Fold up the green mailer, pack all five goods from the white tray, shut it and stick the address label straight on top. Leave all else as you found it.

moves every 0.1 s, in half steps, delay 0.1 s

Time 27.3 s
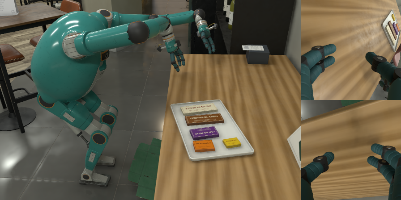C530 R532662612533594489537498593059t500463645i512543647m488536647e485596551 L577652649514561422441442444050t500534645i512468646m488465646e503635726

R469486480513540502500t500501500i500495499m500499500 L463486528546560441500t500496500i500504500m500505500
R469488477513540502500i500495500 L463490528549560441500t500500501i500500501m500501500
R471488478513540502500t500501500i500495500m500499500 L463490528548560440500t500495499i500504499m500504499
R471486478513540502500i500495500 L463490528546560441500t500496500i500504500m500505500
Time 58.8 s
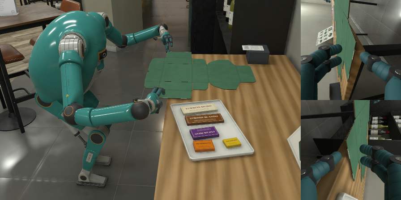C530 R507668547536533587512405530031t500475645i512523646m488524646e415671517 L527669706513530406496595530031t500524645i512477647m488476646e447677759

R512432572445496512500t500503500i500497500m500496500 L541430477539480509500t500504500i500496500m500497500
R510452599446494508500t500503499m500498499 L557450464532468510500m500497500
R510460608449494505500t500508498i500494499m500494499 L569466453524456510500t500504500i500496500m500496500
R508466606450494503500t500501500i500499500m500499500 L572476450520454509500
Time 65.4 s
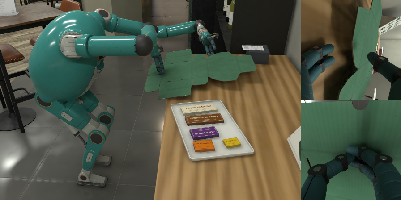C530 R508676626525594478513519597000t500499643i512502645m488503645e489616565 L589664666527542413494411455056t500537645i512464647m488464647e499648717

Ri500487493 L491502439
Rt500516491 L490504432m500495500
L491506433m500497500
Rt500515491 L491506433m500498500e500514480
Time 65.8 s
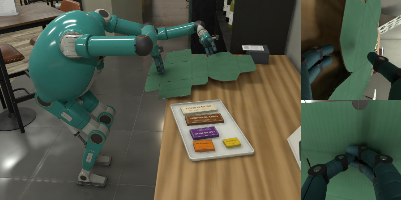C530 R508676626525594478513519597000t500499643i512501645m488503645e489616565 L588664656527542413494411455058t500537645i512464647m488460647e499651713

R500496500i500488494 L492506446m500499500
R500486500 L496504473m500499500
R500478500e499478501 L499504493m500499500
R500478500e497468500 L499504499m500499500
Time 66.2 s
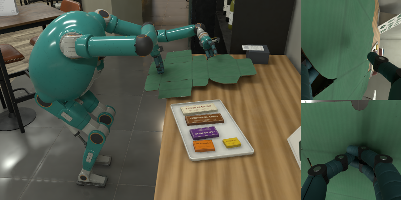C530 R508674626524594478513519597000t500498644i512502646m488503645e489615565 L586664646526542413494411455057t500537645i512464647m488461647e499653710

R511474500503500494500t500512493i500490495m500491496 Lm500499500
R533470502509498486500t500501498i500500498m500500499 Lm500499500
R547472496512498483500t500492501i500508500m500507501
R554474490512498486500t500481502i500519501m500517501 Lm500499500
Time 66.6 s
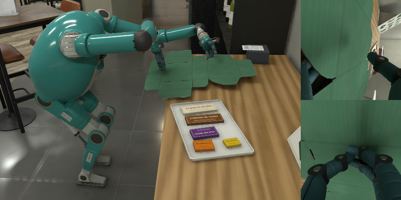C530 R511669626529594481513516598000t500498644i512503646m488503645e488610563 L586664646526542413494411455057t500537645i512464647m488463647e499653710

R555478482509498492500t500489502i500510501m500509501 Lm500499500
R558484474507500496500t500486501i500513501m500513501
R565498473506500497500t500495500i500505500m500506500 Lm500499500
R577518476504500499500t500488500i500512500m500513500 Lm500499500
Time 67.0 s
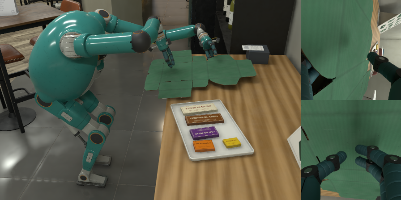C530 R524664623536593488513508599015t500483645i512516646m488516646e486609558 L586664646526542413494411455057t500537645i512464647m488463647e499653710

R567530483t500482500i500518500m500518500
R534534492t500483500i500517500m500517500e503516503 L500502500500500500500
R507534499i500511500m500511500e501510501
R499536501
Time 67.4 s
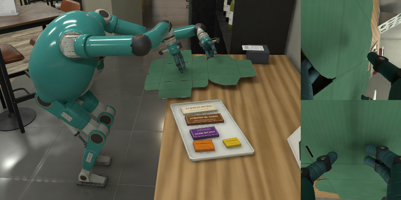C530 R536669619536593490513506599050t500465646i512533647m488533647e486613557 L586664646526542413494411455056t500537645i512464647m488464646e499653710

R497530500
Ri500505501
R496522499i500507502
Ri500508503
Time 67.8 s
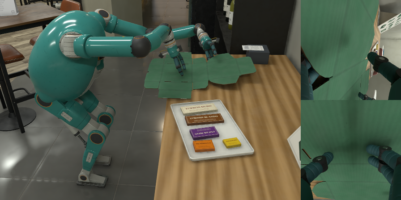C530 R537672620538592491514504599056t500461645i512533645m488537647e486614557 L586664646526542413494411455056t500537645i512463647m488464647e499653710

R496520499i500509503 Lm500498500
Ri500510504
Ri500511504
R496522499i500512504 L490498501490508487500t500498500i500502500m500501500
R496526499i500513503 L469494502472524466500t500493499i500505499m500505499
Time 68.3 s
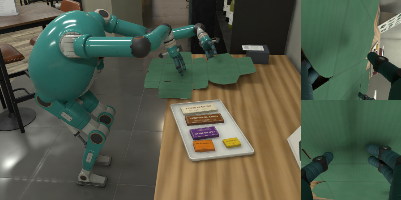C530 R537672620538592492514504599057t500461645i512533645m488537647e486614556 L586664646526541413492411456057t500537645i512463647m488463647e499653710

Ri500514503 L449488505464536449500t500488498i500510498m500510498
Ri500516503 L442478506466540441500t500482496i500516497m500516497
Ri500517503 L438472505477542439500t500491499i500511499m500510499
Ri500518503 L432478502488544436500t500507502i500501501m500501501
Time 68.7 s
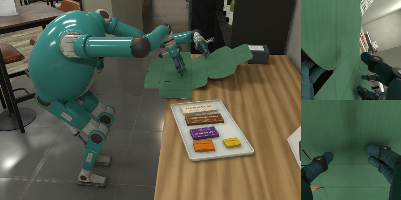C530 R536672620538592492513503599056t500461645i512533645m488537647e486614556 L575660647512513402450415483036t500522643i512470645m488470646e495661711

Ri500519503 L431488500498544435500t500512503m500497501
Ri500520503 L433496503508540434500i500497501m500497501
Ri500521503 L439504506508530431500t500507501i500497500m500496500
Ri500521503 L443512508498522429500m500497500
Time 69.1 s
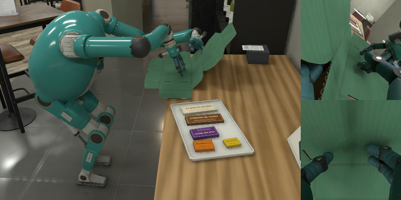C530 R536672620537592492513503599057t500461645i512533645m488537647e486614556 L560657648489515402413451502051t500532645i512464647m488465647e495661712

Ri500522503 L450522506498514426500t500509500i500495499m500492499
Ri500523503 L458532502510504424500t500509500i500496500m500492500
Ri500524503 L469538497515492424500t500509500i500496500m500491500
L482542493511486425500t500510500i500494500m500487500
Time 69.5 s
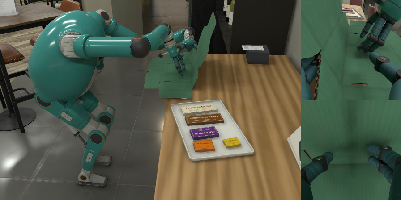C530 R536672620537592492513503599057t500461645i512534646m488537647e486614556 L550662649493526404400504508070t500541646i512453647m488457647e487671717

Ri500525502 L492544491501488426500t500509500i500496499m500488499
L500544494491496433500t500514500i500490499m500482498
Ri500526501 L503542497491502453500i500490500m500491500
Ri500526501 L504534496496502479500i500491500m500497500
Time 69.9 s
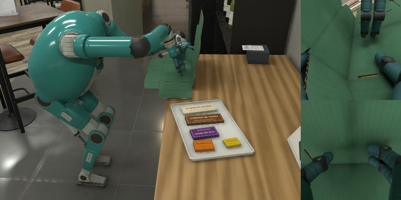C530 R536671619538592492513503599057t500461645i512535647m488537647e486614556 L548667648512522403415553502091t500549646i512443646m488440646e476682720

Ri500527501 L510536496t500513499m500503500
Ri500527500 Lt500516499
Lt500517498i500499500m500502500
Ri500528500 Lt500519498i500501500
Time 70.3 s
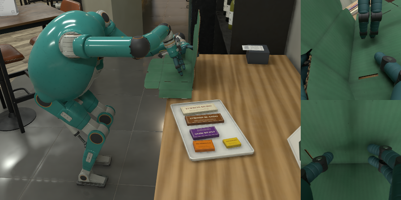C530 R536671619538592492513503599058t500461645i512535647m488537647e486614556 L548667648511520403416554502094t500550646i512437646m488441646e475683719

Ri500528500 Lt500520497i500502500
R486514505493492507500t500497500i500532498m500504500 Lt500521496i500503500
R457484511487478513500i500534498 Lt500522496i500504500
R429464516480462519500m500503500 Lt500523496
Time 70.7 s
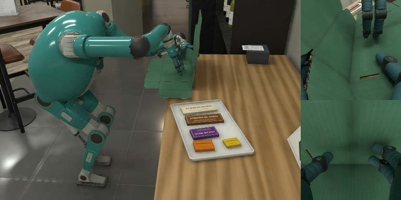C530 R533671620536593492509505599068t500460645i512551648m488539647e486614556 L549667648510519402416554502095t500552646i512439646m488442646e475683719

R411456517474446525500i500497500 Lt500524496i500503501
R399464517471436531500i500479501 Lt500524495
R396468517471432533500i500476501e502462525 Lt500525494e486514497
R406476518474432528500i500484500 Lt500525494i500502501
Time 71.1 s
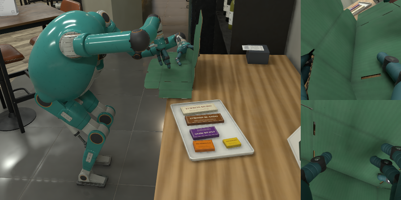C530 R513663623523596487466521592071t500458645i512553647m488541647e486607557 L549666649511519402416554501096t500554646i512441647m488442646e475683719

R426490519480428519500i500492500 Lt500526493i500502500
R449504519487424513500 Lt500527493
R466514519494424506500
R474520519499422501500 Lt500527492
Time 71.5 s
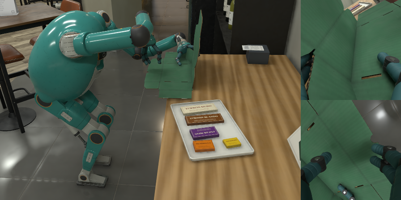C530 R498661627521597486422525557066t500458646i512542647m488541647e486604561 L549666648511519402416554501096t500555646i512443647m488442646e475683719

R478522518497422500500 Lt500528492
R486546514495440489500
R497584506492472466500 Lt500528492i500499500
R518582499494492459500e512536527 Lt500529491
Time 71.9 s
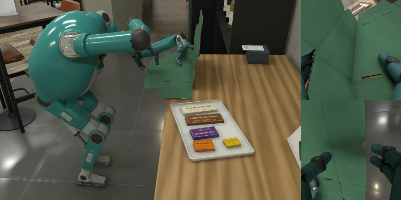C530 R494669631533594495406533513065t500458645i512541647m488541647e486608560 L549666648511519402416554501096t500556646i512443647m488442646e475683719

R548536495498498472500
R554486492500500486500 Lt500529491i500499500
R533448493 Lt500529491
R518428496 Lt500529491
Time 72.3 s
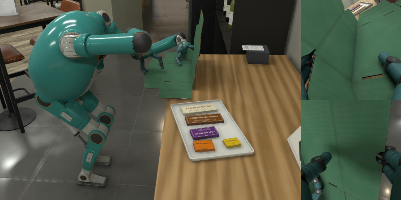C530 R501674630549587494414550511067t500458645i512542647m488544646e488611562 L550666648512519402416554500098t500556645i512442647m488442646e475683719

R526424495m500496500 Lt500530491
R538430494
R551440492i500497500m500495500
R562454493i500495499m500494500 Lt500530491
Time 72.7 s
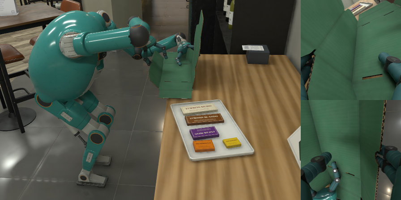C530 R507659629550586494414550511069t500458645i512545647m488545647e485603559 L550666648512519402416554500098t500557645i512442647m488442646e475683719

R572470488m500493500
R578490489i500494499m500492500 Lt500531491i500499500
R579510487i500494500 Lt500531490
R562520490i500494500m500492500
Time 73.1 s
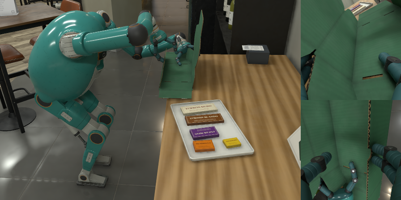C530 R522653627550587494414550511067t500458645i512542646m488543647e484601557 L550666648512519402416554500099t500557646i512442647m488442646e475683719

R533514493 Lt500531490
R493502487t500502500i500498500m500497500e493490490 Lt500532490
R457494467t500507499i500496500m500495499
R436498448500500503500t500509499i500495500m500496499
